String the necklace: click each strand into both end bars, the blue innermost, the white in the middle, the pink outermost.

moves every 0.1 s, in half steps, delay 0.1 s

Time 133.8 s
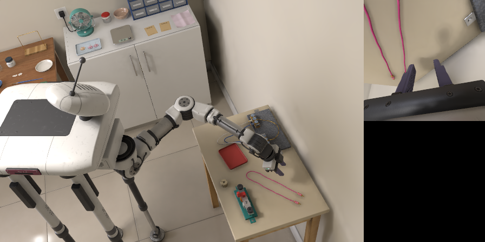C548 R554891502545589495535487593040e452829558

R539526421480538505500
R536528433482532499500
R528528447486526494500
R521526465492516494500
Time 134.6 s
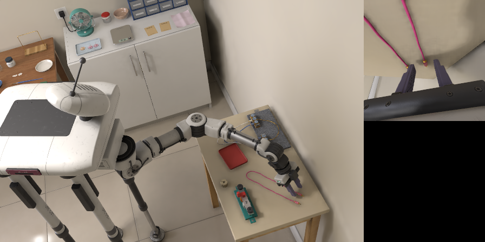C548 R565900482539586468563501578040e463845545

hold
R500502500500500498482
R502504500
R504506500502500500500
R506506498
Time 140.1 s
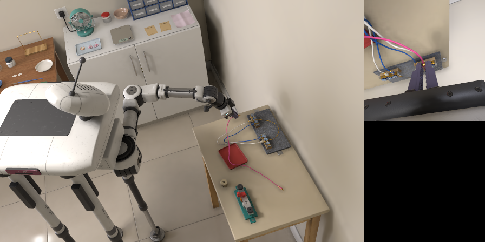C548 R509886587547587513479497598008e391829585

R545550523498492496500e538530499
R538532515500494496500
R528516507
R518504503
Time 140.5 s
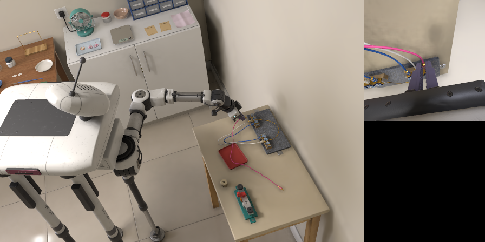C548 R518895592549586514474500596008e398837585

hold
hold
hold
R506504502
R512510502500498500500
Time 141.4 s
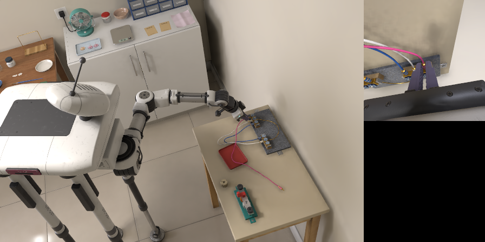C548 R521897592549586514473500596008e403839584

R508500502
R508500502
hold
hold
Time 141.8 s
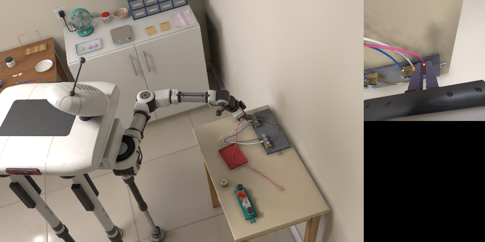C548 R522897593549586514473500596008e404839584

hold
R510500502
R514500504
R516500503
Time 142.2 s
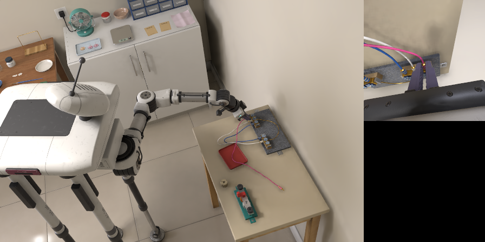C548 R523897593548587514473500596008e405839584

R516500503
hold
hold
R504498500
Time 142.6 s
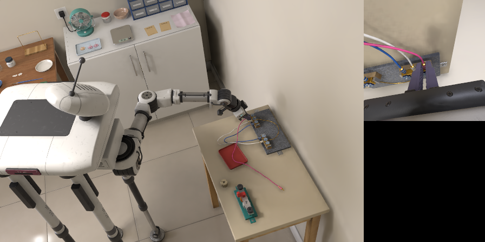C548 R524897593548587514473500596008e406839584

R500498500
R498498498
hold
hold
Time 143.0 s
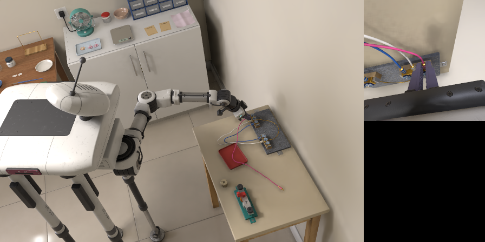C548 R524897593549586514473500596008e405840584

R500500500
hold
hold
hold
R500500500500500500510
R500500500500500500506
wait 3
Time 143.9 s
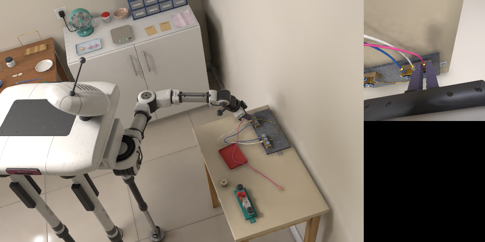C548 R524897593549586514473500596013e405840584

hold
R496494498
R488482496
R482468491500504500526
R479458479500508502500
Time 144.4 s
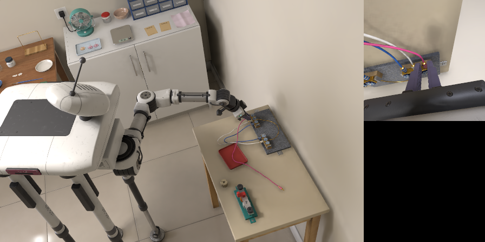C548 R522895593549586514473500596014e404839584

R483456463502512504500
R496468436504520508500e508468498
R509482414504526510500e524474495
R519494403506528508500e536482493
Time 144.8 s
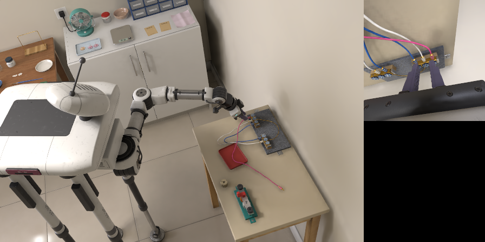C548 R519887584548587511482497598029e402833584

R525500403506528506500e544486491
R527506401506528506500e548494488
R527506401506528506500e550494486
R525506401506528504500e552498484
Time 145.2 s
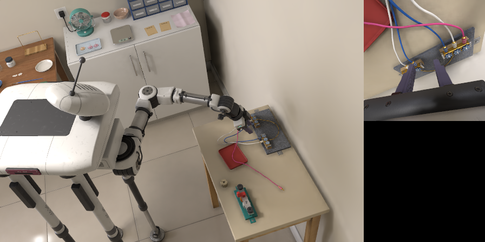C548 R524887563545589506503492600040e411830582

R527504403504528502500e551498482
R527504403502530502500e551498480
R527504403502530502500
R525504403498530500500
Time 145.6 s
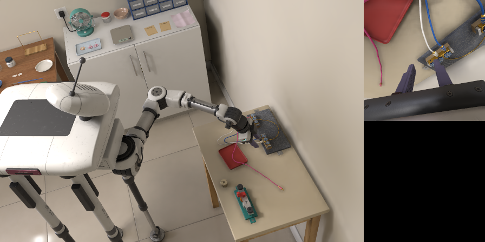C548 R530888542544590499525489596040e422830579

R525506403496532500500
R527506403494532500500e549514474
R527508403490532500500e549516472
R527510403488532500500e551526470
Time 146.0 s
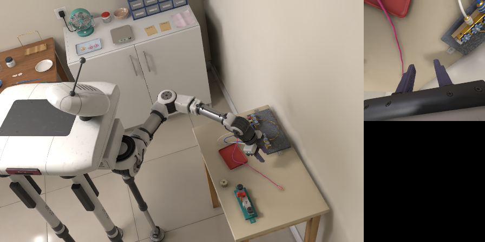C548 R536889521542590487546491588040e433833573

R527516407488530500500e549534466
R527524417490530500500e547538464
R526530431490526498500e541534467
R522536447492520498500
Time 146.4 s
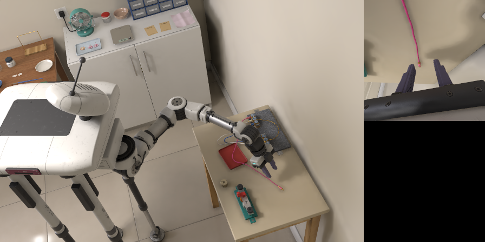C548 R541892502536589471566498575040e444839566

R519534465496512498500
R513526480498506498500
R508516492500504498500
hold
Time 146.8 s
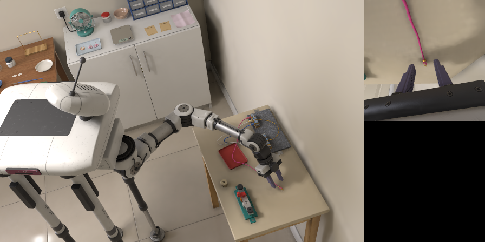C548 R546899493534587464573500568040e449845561

R500502500
R500500500
hold
R500500500500500500482
R502502498
R504506498
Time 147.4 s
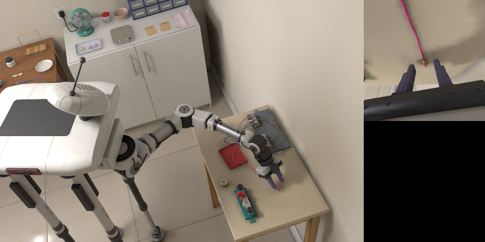C548 R546900493534587464574499567040e449846561

R504508496
R504506496
R504506498
R504506498
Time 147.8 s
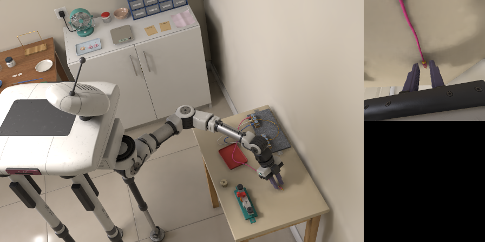C548 R547902492534587464574499567022e450847560

R504508496
R504508494
R504510494
R504510496
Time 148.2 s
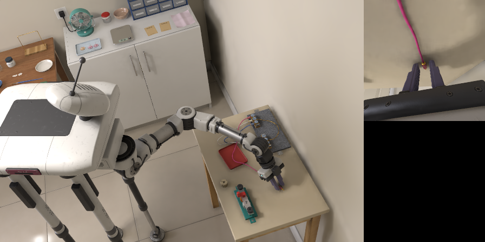C548 R548903491534587464574499567022e451848559

R504508496
R500500500
hold
hold
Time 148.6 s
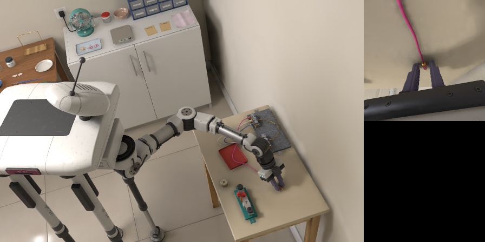C548 R548904491533587464574500567022e451848558

hold
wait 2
R498500502498500500500
R498500502498498502478
hold
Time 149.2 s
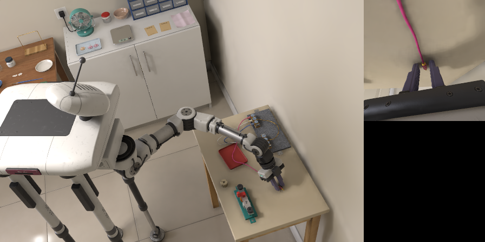C548 R548904491534587463574500567022e451848559

hold
hold
hold
hold
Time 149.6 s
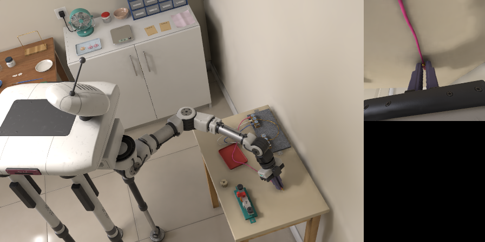C548 R548904491533587463573501568008e451848559

R500498500
R496484504
R492466508500498500500
R486442514502496500500
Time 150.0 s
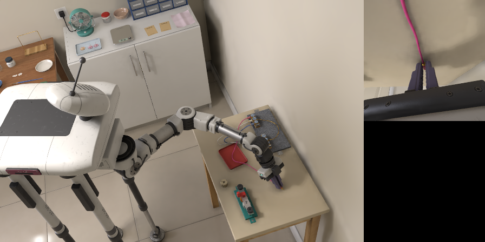C548 R547901492533587463573501568008e451848559

R479420521504492500500e485448520
R471400531508488500500e477430527
R465386537510484500500e469420527
R459384541510482500500e463416525
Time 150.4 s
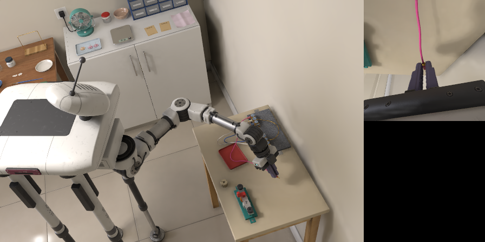C548 R542883497536588470568497573008e447837564

R455386545512482498500
R454388552514482496500
R450390556514482496500e441424522
R448394560514480494500e437424518
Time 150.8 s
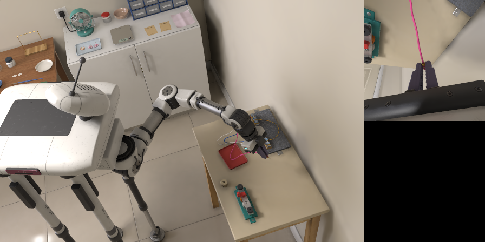C548 R532858507542589483557488581008e437821569

R446398562514480492500e430432516
R442402566514482492500
R438408570514482492500e433474520
R436412576514480490500e433484520
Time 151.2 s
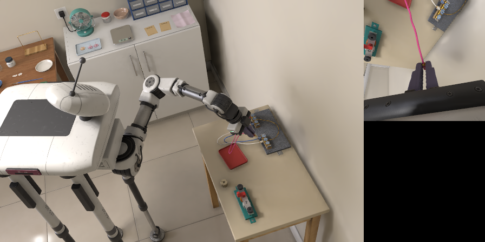C548 R520837521549587499544476587008e422806573

R435416580514480492500e428482516
R433420580516480491500e436496516
R429424582516480493500
R427432586514480496500
